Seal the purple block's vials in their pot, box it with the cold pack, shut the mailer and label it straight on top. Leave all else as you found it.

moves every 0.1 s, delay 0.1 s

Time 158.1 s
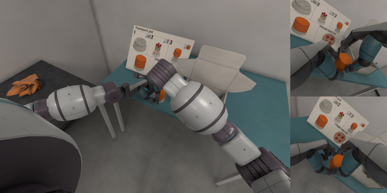C550 R523633370500600500538500593048t521522653i534591655m509591654e596619273 L520644370584548476474498404032t522478653i523408654m509444579e369605302 E529550

R498500499499527498500 L499502497500480500500e528563436
R497499499500524499500 L499501498501482500500
R498499499500516499500e482500509 L500501499500488501500
R499500499499508499500 L501502500500494501500
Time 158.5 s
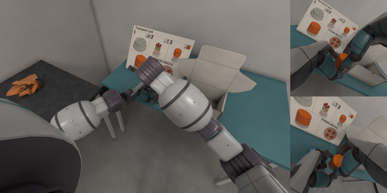C550 R523633370500600500567500574048t521522653i534591655m509591654e585621277 L520643369588548497497499400032t523478653i523408654m509444579e378627279 E529550

hold
hold
hold
R498499499499498500500 Lt502473494i502524494
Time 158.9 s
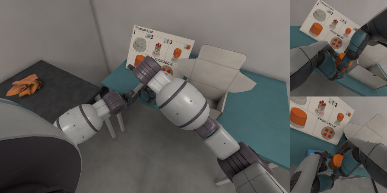C551 R523633370501600500570500571048t521522653i534592655m509591654e583621278 L520644370587549499500499400032t522478653i523408654m509444579e381631274 E529550

R499499499499497500500t505535491 L500501501500500500500t501491499i501508499
L501501501500501500500t500501500i501500500
R499499499499497500500 L501501501500502500500i501499500
R499499499500491500500 L501501502499506500500i500499500
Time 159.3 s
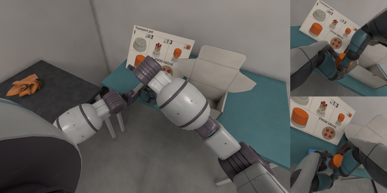C550 R523633370501600500568500573049t522522653i534592655m509591654e584620278 L520644370587548498498499400036t522481653i523407654m509444579e380630276 E529550

R499499500500483500500 L501501503499511500500t500499500i500499500
R500500500499477501500 L502500504500515500500t500502500i500498500e473451554
R501501500499474501500 L502501504500518500500t500506500i500493500m500501504e476442560
R501501500500474501500 L501500504500518500500t499507500i499491500m500502508e481437562
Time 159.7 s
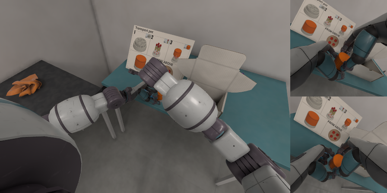C550 R522633369501600499549500587049t523522653i534591655m509591654e590619277 L521644370586548485483499401038t523482653i523404654m509444579e374619288 E529550

R502499500500478501500 L500498504500515500500t499504500i499495500m500502509e488441555
R501501499500483501500 L498500503500511500500t499500500i499499500m500500509e493452543
R501500500500485501500 L498500503499510500500e498465532
R500500500500486501500 L498500503499509500500t500498500m500499504e502478522
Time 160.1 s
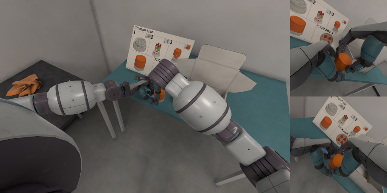C550 R522633369502600500522500598049t523522653i534591655m509591654e599617273 L521644370582548469465499406045t521487653i522398655m509446590e368598309 E529550

R500498500500486501500 L500498503500509500500m500500502
R500500500499482501500t502535491 L501499503500512500500
R501501500499473501500 L503501502500519500500
R502500501500464501500e529483493 L504499504500524499500
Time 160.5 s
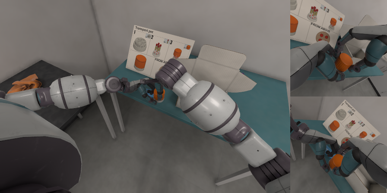C550 R522633369501600499499501600049t522522653i534591655m509591654e604615271 L520644371576549456451498413043t521486653i522398655m509446593e370595314 E529550

R502499501500460502500 L505498505500527499500
R502500501500460502500 L505499505500528500500e539519522
R501500501499460502500 L505499504500528500500e542513528
R501499501499460502500 L504499503500527500500
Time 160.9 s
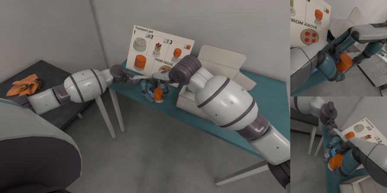C550 R522633370502600500447501585048t522522653i534591655m509591654e614608270 L521644372555548432423499436043t521485653i522398655m509446593e383607318 E529550

R500500501499460502500 L505501502500527500500
R501499501500460502500 L506500503500528501500
R500499501500460502500 L506499503500528501500
R500500501499462501500 L506500502500526501500
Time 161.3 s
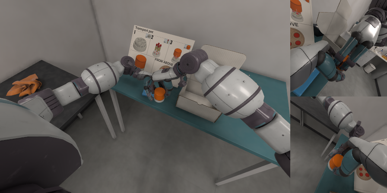C550 R523633370501600501410500543048t522522653i534591655m509591654e617600274 L522644372527548417405500469043t522485653i522398655m509446593e401611329 E529550

R500500501499469501500 L504500501500521501500
R500499500499479500500 L503500501500515501500
R500499499499490500500
L501500499
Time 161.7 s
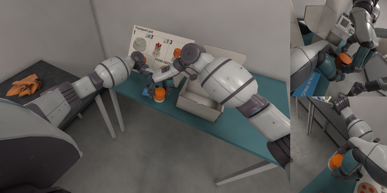C551 R523633370500600501400500506048t522522653i534591655m509591654e612596281 L523644372505547412400500494043t521485653i522398655m509446593e417610338 E529550

hold
hold
hold
hold
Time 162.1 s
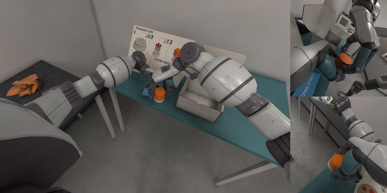C550 R522633370500600500400500506048t522522653i534591655m509591654e611596282 L523644372504548412400500495043t522485653i522398655m509446593e419610339 E529550

hold
L500501500
hold
hold
hold
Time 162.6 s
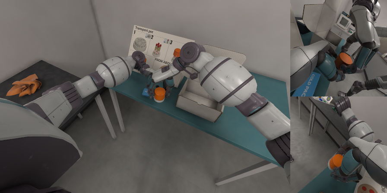C550 R522633370500600500400500506048t522522653i534591655m509591654e611596282 L523644372504548412400500495043t522485653i522398655m509446593e419610339 E529550

R500500500500501500500t501535491i498481496 Lt500498500i500503500
L499500500500499500500t500495500i500505500
R500500500500501500500 Li500505500
R500500500500501500500 Lt500496500i500505500
Lt500496500i500505500
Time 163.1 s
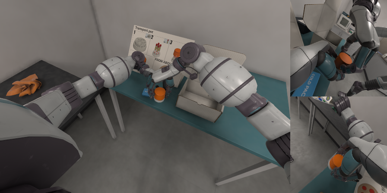C550 R522633370500600500400500507048t521522653i534591655m509591654e611596282 L522644372505548412400499494037t522482653i522403655m509446593e418610338 E529550

R500500500 Lt500496500i499500500
Lt500496500i500499500
Lt501490498i502512498m500500498
Lt502478495i504526495m500501496
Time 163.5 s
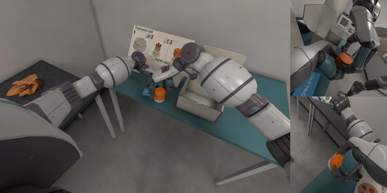C550 R522633370500600500400500507048t520522653i534591655m509591654e612596281 L522644372505548412400500494033t521478653i521404654m509446592e418610338 E529550

R500499500500501500500 L500500500500499500500t503468492i505535491
R500500500 Lm500500496
R500500500500501500500t504535491 Lt503466491i505534491m500500496
R500500500500507500500 L499500500500496500500m500500496
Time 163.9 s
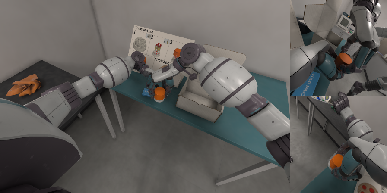C550 R522633370500600500400500508048t520522653i534591655m509591654e612596281 L523644372506548412400500493031t521477653i522407654m509446588e418610338 E529550

R500500500500515500500 L498499500500490500500m500500496
R500500499500524500500 L496500499500483501500e465499485
R500499499500531499500 L495499498500479501500m500500496
R499499499500535499500 L494499498500476500500
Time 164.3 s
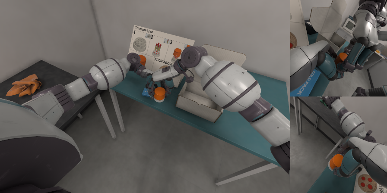C551 R522633370500600500405500532048t520522653i534591655m509591654e614598278 L522644372519548414403499478030t521477653i522407654m509446583e410610335 E529550

R500499499501536500500 L495500498500475499500
R500500499501536500500 L495500498500475500500m500499498
R500500499501536499500 L495500498500475500500
R499499499500536499500 L495500498500475500500e459487476
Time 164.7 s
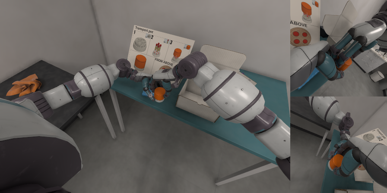C550 R523633370500600500437500578048t520522653i534591655m509592654e617603271 L521644372549548428418499443031t521477653i522407654m509445579e389609322 E529550

R499500498500536499500 L495501497500475500500
R499500499501536499500 L496501497500475500500
R499500499501535499500 L497501497500476500500
R499499499500531499500t506535491i498481495m499483495 L497501497500479500500
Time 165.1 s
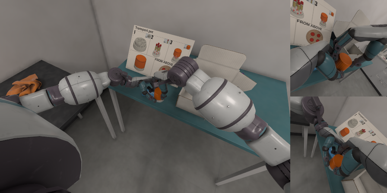C550 R523633370499600500476500597048t520523653i534591655m509592654e613608270 L521644371568548445438499422031t521478653i522407654m509445579e378603316 E529550

R499499499500526498500 L498501498500483500500
R499499499500523498500 L498501499500485501500
R499500499500519498500 L499502499500487501500e490474508
R499499499500514499500 L499501499500490500500
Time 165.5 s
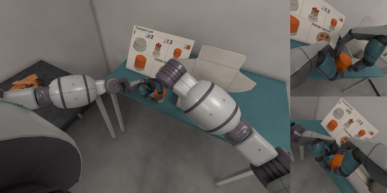C550 R523633370500600500512500599048t522523653i535592655m509592654e605614272 L520644371579549463458499409032t521478653i522408654m509445579e369593315 E529550

R499499499499512499500 L501501497500492500500e497508490
R499499499499511499500 L500501498500493500500
R499499499500511499500e490500507 L500500499500493500500e500529476
R499500499500511499500 L499501500499492500500e502533472
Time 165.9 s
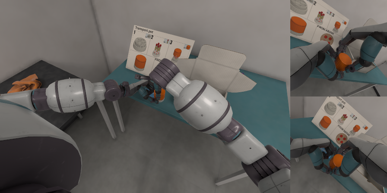C550 R523633370500600500528500596048t522523653i535592655m509591654e600616274 L521643370583548471468499405031t521478653i522408654m509445579e367593312 E529550

R499500499500514499500 L500502499500490501500e505539466
R499499500500521499500 L500502497500485501500e511553451
R499499500500527499500 L500501497500481500500e519563440
R498499499499526499500 L498502497500481500500
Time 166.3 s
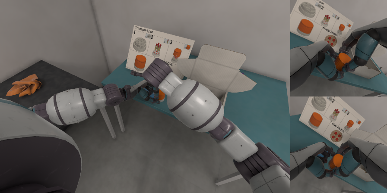C551 R523633370500600500550500587048t522522653i535592655m509591654e595617276 L521643370586548485483499401031t521478653i522408654m509445579e369608299 E529550

R498499499499521499500 L499502498500485500500
R499499500500512499500 L500501500500491501500
L501502501
hold
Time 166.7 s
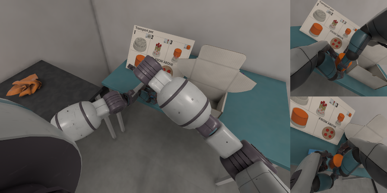C550 R523633370500600500570500572048t523522653i535592655m509591654e585619279 L520643370587549500500499400031t521478653i522408654m509445579e377626280 E529550

R499500499t502535491
hold
Lt502482497i502516497
R499499499499499500500 L500502501499501500500t500499500i500500501
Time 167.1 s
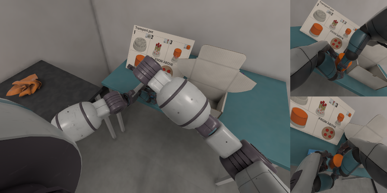C550 R523633370501600500570500572048t523523653i535592655m509591654e585619279 L520643370587549500500499400032t521478653i522408654m509445579e377627280 E529550

R500500500499498500500 L500502501t500501500i500499500
L500502501500501500500
R500499499500494501500 L501501501500504500500t500499500i500499500
R499499499500487501500 L501500502500509500500t499500500i500499500
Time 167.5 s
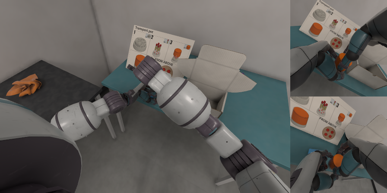C550 R522633370501600499568500573048t522522653i535592655m509591654e585619279 L520644370588548498499499400035t521481653i522406654m509445579e377626280 E529550

R500499500500481500500e522494494 L501499503500513500500t500504500i500495500m500500501
R501501501500479500500 L501500504500514500500t500506500i500492500m500501506e481452548
R502500501500478501500 L501500504500515500500i500494500m500500507e485448550
R502500500500478501500 L500500503499515500500t500501500i500498500m500500508e489444552
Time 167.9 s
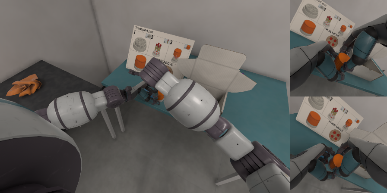C550 R522633370502600499547500588048t522522653i535591654m509591654e592617277 L521644370586548484482499402043t521486653i522400655m509446583e370612295 E529550

R501499499500482501500 L500499502499513500500m500500507
R500500499500488501500 L500500501500509500500t500498500m500500506e498459535
R501499501500491501500 L498499502500506500500
R500499501500492501500 L498500501500506501500e501474521
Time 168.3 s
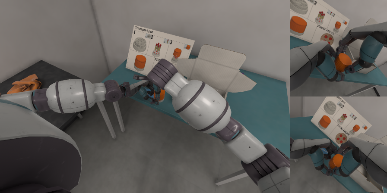C551 R522633370502600499527500596048t522522653i535591654m509591654e600615275 L521644370582548471467499406043t521486653i522399655m509446592e367593312 E529550

R500500500500492501500 L498500501499506501500e502479518
R500500500500492501500 L501500500499506500500e503483516
R502498500500492501500 L500498503500505500500e503488511
R501500500500492501500 L501500503500505500500m500500501e504501503
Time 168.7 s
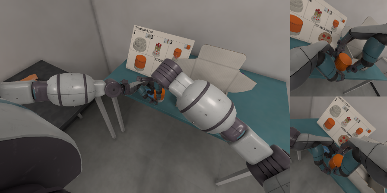C550 R522633370501600500515500599048t522522653i535591654m509591654e603614273 L521644370580549464460498408043t521485653i522399655m509446592e368584319 E529550

R500500499500492500500 L501501501500505500500e503511497
R499500500500488500500 L501500500500508500500e505519494
R500501500500477501500 L502500502500516500500
R501499501500466501500 L503498505500523499500
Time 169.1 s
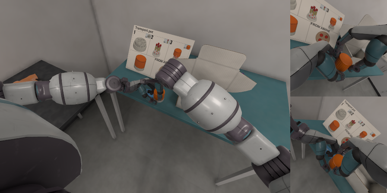C550 R522633369501600499500501600048t522522653i535591654m509591654e606612272 L521644371576549457451498413043t521485653i522399655m509446593e370587319 E529550

R502499501500460501500e527479494 L504499505500527499500
R502500501500460502500 L505499505500527499500
R502499501500460502500 L505499504500527500500
R500500501499460502500 L505500503499527500500
